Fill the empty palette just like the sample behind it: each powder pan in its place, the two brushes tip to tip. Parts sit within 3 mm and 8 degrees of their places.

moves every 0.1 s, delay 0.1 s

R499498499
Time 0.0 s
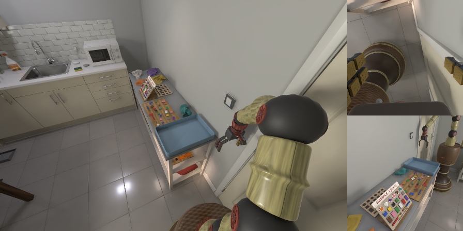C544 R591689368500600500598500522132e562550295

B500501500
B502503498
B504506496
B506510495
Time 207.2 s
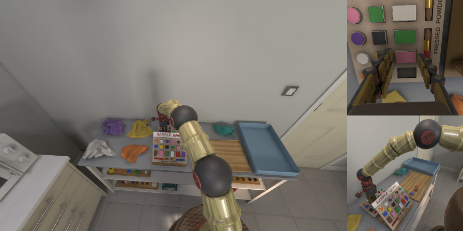C544 R484721423500600501494501400045e514593340

R552493504500493500500
R555493501500493500500
R556494496500493500500
R555494492500493500500
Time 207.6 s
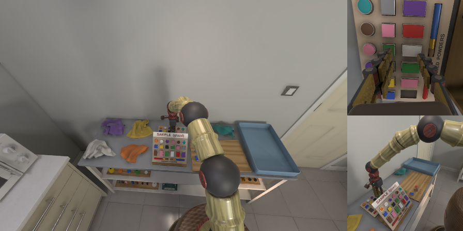C544 R507719424500600500504500400045e527588339

R554495488500493500500
R552496483500493500500
R551496479500493499500
R548497472500493499500
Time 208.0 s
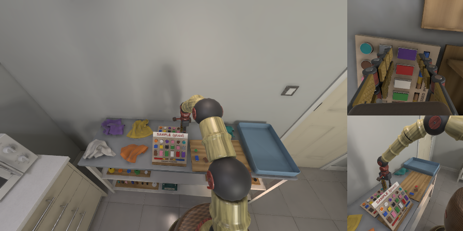C544 R529717419499600500515501401045e538581336

R544498468500493499500
R540498463500493499500
R536498459499493499500
R532499454499494500500
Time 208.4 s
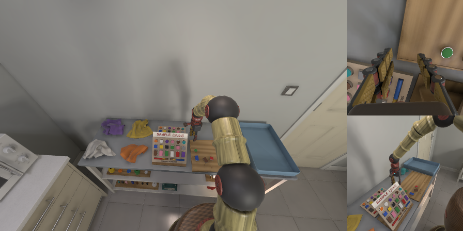C544 R545717408500600501524501403045e545575330

R527500452499494500500
R523501450499493499500
R519501449499493499500
R515502450500494499500
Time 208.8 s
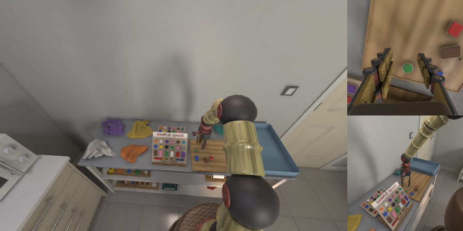C544 R557718386500600500534501406045e552566318

R512503454500494500500
R508504463499495500500
R505504475499497499500
R502502488
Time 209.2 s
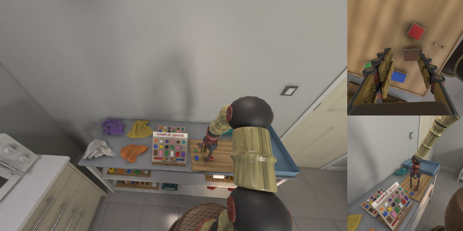C544 R562720369500600501541501409045e554563312

R501500495499499500500
hold
hold
R499503499500500500505
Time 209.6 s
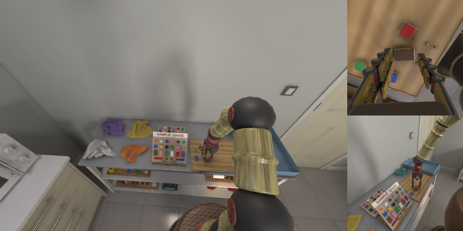C544 R563720367500600500543500410045e554563311

R499508499
R499511499
R500511499
R500510499
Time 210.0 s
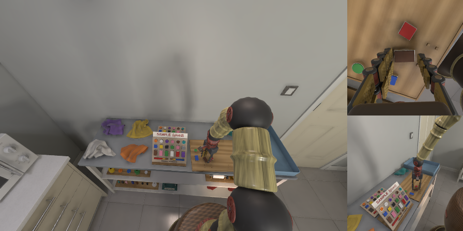C544 R562724367500600500543500410047e555565314

R500508499
R500504499
hold
hold
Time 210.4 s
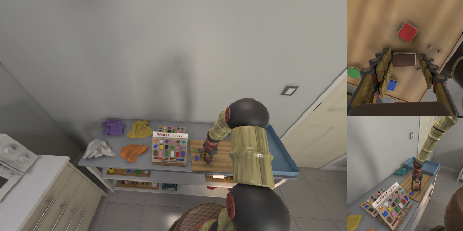C544 R562728367500600500543500410050e555567315

hold
hold
hold
R499499499
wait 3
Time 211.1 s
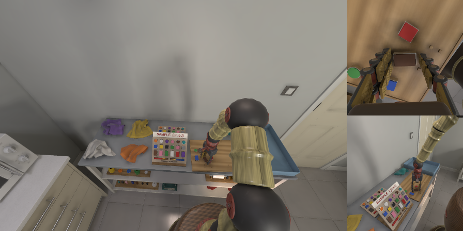C544 R562728367500600500543500410050e555567315

R499498499500500500486
hold
hold
hold
hold
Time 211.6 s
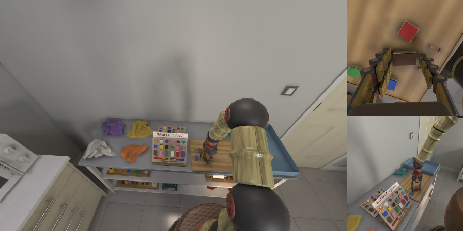C544 R562727367500600500543500410048e555567315

hold
hold
hold
R500493499500500500494
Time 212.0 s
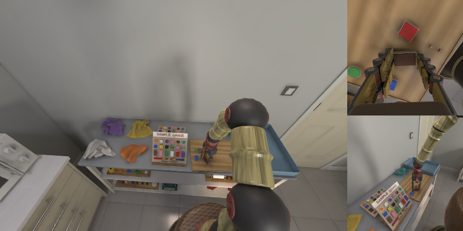C544 R562727367500600500543500410041e555567315

R500483499
R499478506500501500500
R495483518500503500500
R491490533500504500500
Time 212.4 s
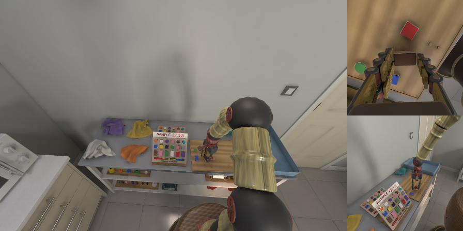C544 R562721369500600500542500409041e554564313

R487494545500505500500
R483494550500506500500
R480494550501506500500
R477495547501506500500
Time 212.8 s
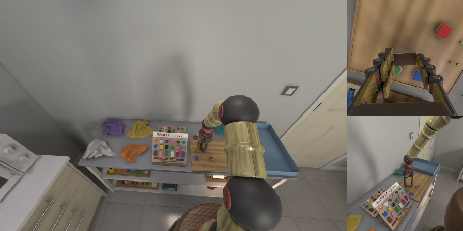C544 R555719390500600499533499406041e550570322

R474496545501506500500
R471496544501507500500
R466497542501506501500
R462498538501506501500
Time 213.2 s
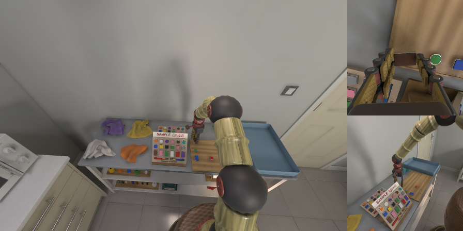C544 R543718409500600499524499403041e544577332

R459498534502506500500
R456498529502506500500
R452498524501506501500
R450499519501506501500
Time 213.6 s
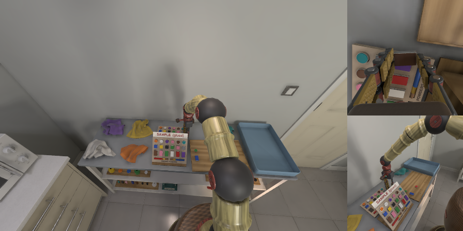C544 R524718422500600500516500401041e534585339

R448499515501507501500
R447500509501507500500
R446500505501506500500
R446501500500506501500
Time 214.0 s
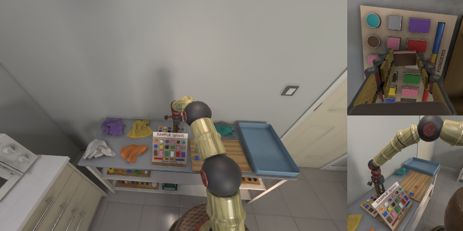C544 R502719427501600500506500400041e523591341

R447502497500506501500
R450502494500506501500
R453503492501505501500
R460503492501505501500
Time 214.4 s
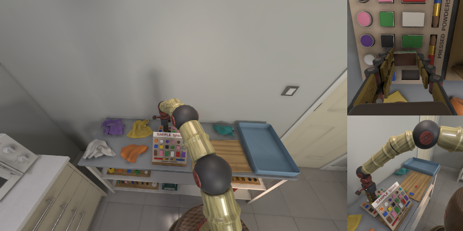C544 R481721425501600500497500400041e512595341

R470503493500504501500
R483502495
R494501497
hold
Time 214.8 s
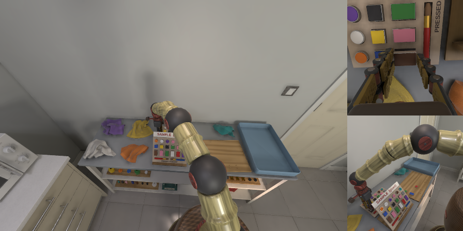C544 R472722423500600500494500400041e508598340

hold
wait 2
R502498499
hold
hold
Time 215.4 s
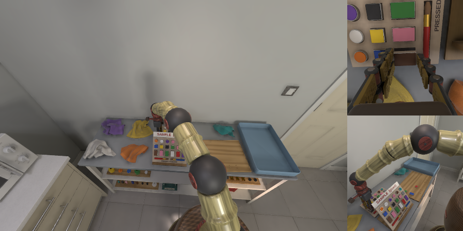C544 R472722423500600500494500400041e508598340

hold
R502504499
R502509499
R502511499
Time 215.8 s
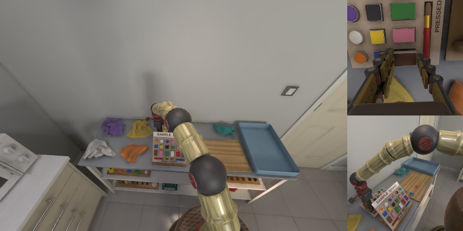C544 R472725423500600500494500400041e507599341

R501508499
hold
R501501498
hold
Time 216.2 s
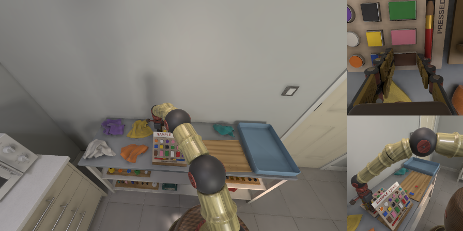C544 R472727423500600500494500400041e507600341

hold
R502499499500500500510
R502499499500500500504
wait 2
R501498499
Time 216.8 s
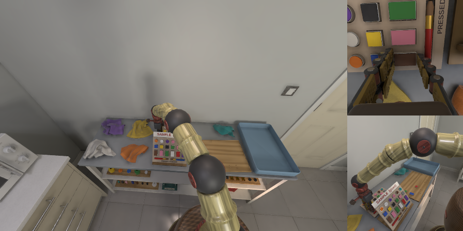C544 R472727423500600500494500400045e507601341

hold
hold
R501479499
R501463499
R501466500
